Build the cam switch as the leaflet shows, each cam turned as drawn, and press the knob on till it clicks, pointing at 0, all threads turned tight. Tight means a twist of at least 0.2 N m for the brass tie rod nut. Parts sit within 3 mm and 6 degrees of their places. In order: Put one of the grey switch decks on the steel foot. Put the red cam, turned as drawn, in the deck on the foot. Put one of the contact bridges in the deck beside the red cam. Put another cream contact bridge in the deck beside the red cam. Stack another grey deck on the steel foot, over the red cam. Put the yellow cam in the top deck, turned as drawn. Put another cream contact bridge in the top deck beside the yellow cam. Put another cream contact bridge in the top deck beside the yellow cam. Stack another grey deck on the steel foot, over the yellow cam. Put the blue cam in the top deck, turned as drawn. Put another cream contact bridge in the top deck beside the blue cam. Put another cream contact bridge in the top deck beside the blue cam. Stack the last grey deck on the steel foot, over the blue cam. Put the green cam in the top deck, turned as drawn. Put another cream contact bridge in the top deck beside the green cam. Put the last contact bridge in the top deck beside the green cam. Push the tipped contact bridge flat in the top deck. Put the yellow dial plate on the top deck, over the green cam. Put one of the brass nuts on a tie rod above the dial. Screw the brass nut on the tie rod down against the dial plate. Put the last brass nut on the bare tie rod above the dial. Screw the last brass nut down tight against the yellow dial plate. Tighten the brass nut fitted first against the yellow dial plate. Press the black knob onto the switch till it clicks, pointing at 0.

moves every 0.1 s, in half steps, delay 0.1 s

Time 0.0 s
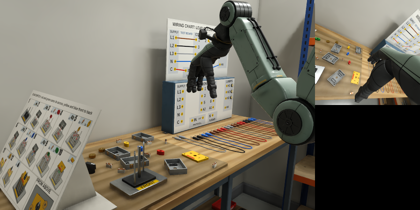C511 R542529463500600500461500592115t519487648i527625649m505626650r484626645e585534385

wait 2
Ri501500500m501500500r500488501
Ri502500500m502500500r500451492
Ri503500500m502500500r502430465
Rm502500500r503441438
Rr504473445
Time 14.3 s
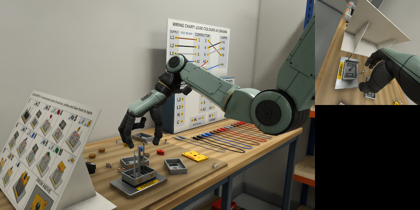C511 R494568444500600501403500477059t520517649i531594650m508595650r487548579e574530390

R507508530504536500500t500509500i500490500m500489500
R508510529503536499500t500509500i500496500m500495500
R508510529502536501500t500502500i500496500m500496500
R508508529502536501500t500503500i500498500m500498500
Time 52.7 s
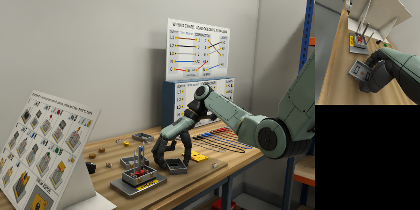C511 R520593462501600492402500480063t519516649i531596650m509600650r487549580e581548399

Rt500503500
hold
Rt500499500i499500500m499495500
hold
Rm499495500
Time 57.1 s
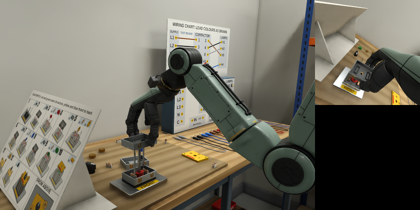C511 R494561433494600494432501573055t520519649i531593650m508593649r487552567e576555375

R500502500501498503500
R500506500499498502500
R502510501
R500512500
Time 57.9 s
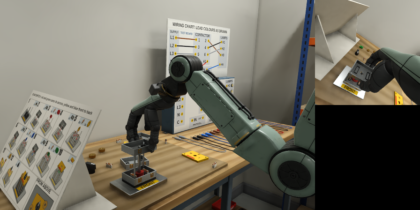C511 R494567433493600494431500572055t520519649i531593650m508593649r487552567e578556373

R500554500
R500554500
R502548501
R503536499
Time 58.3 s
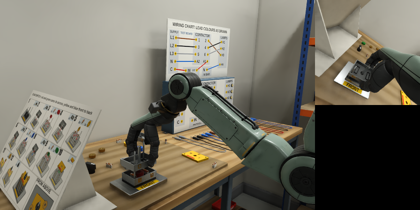C511 R494579433493600494431500572055t520519649i531593650m508593649r487552567e583558369

R501524498t500510499i499493499m500497500
Rt500503500i500498500m500499500
R500502500t500499500i500501500m500501500
hold
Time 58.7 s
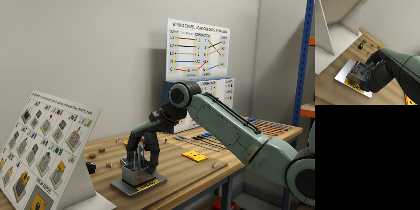C511 R494582433493600494431500572057t519517649i531593650m508594650r487552567e585558368

Ri500501500m500501500
Rt500499500i500501500m500501500
Rt500497500i500503500m500503500
Rt500494500i500506500m500506500r500498503
Rt500495500m500505500r500497507
Rt500498500i500503500m500502500r500497508
Rr500498507
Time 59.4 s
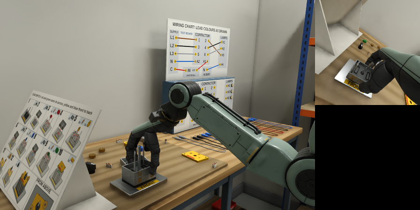C511 R494583433493600494431500572069t519512649i531600650m508600650r487550571e585558368

Rr500499505
Rr500500504
hold
hold
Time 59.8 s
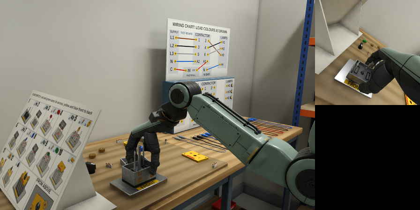C511 R494582433493600494431500572069t519512649i531600650m508600650r487548578e585558368

R500480500
R500458500
R500436500
R498426504500498500500
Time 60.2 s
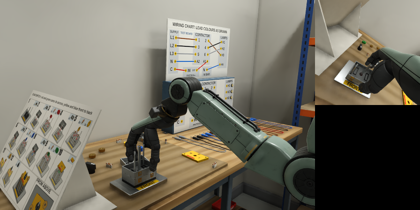C511 R494578433493600494431500572069t519512649i531600650m508600650r487548580e583558369

R496442516500490500500
R495468531500480500500t500502500i500499500m500498500
R493494544501472498500t500505500i500495500m500495500
R491510552500468500500t500508500i500492500m500492500
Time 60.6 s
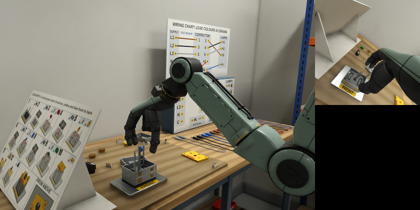C511 R494566436493600494426499567069t519512649i531600650m508600650r487548580e578556375

R491518554500466500500t500510500i500490500m500490500
R491520556500464500500t500511500i500489500m500489500
R490520558500464500500t500510500i500489500m500489500
R490520558502464501500t500509500i500494500m500495500
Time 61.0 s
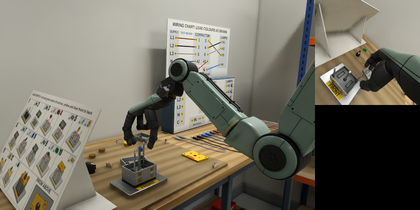C511 R492569448496600492411500545047t519523649i531589650m508588650r487548580e574552385

R490520558502464501500t500503500i500495500m500496500
R491520556502464501500t500503500
R490520558502464501500t500503499i500496499m500497499r500500499
R489520557502464501500t500501500i500499500m500499500r500500501
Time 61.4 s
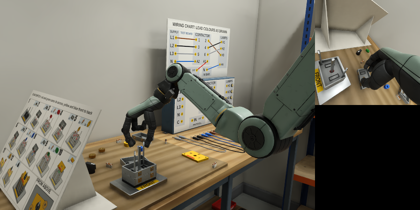C511 R489574460498600492402500518032t519530649i531581650m508581650r487548580e569545398

R491520554502466501500r500500501
R491520552502468501500i500501500
R492518546502470501500
R492514541502474501500r500500499
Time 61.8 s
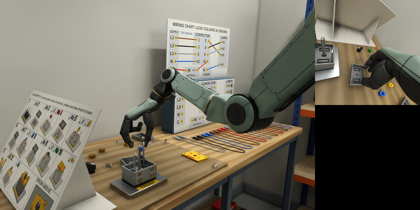C511 R487579472500600492400500492030t519531649i531580650m508581650r487548580e563534413

R494514538500476500500
R496512529500480500500
R496510521502486501500
R499508511
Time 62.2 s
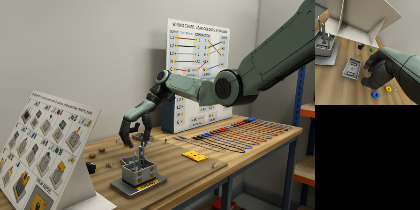C511 R486582481502600492404499473030t519531649i531580650m508581650r487548580e558520425

hold
hold
hold
B501500500
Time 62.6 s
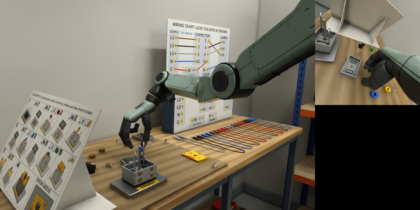C511 R486583482501600493404499471030t519531649i531580650m508581650r487548579e557517427

B508500500
B521500500
R498502504 B535500500
R496506507 B544500500
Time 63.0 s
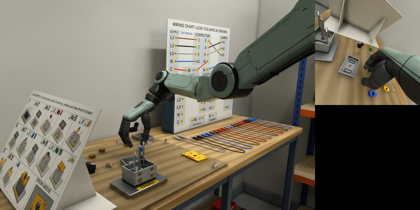C511 R485582485501600494404499471030t519531649i531580650m508581650r487548579e555517430

B549500500
B551500500
B547500500
B539500500
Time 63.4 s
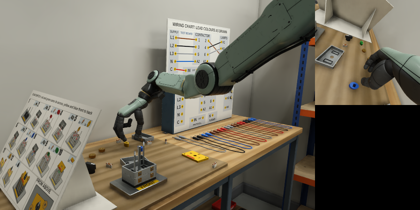C511 R476583505501600493404499471030t519531649i531580650m508581650r487548579e547517450

B528500500
B515500500
hold
hold
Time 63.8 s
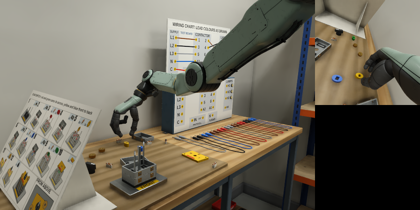C511 R471583517502600493404499471030t519531649i531580650m508581650r487548579e542517462

hold
hold
hold
hold
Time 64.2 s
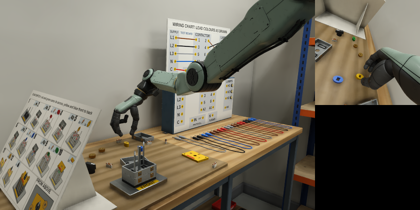C511 R471583517501600493404499471030t519531649i531580650m508581650r487548579e542517461

hold
R502500496
R502516496
R503532495
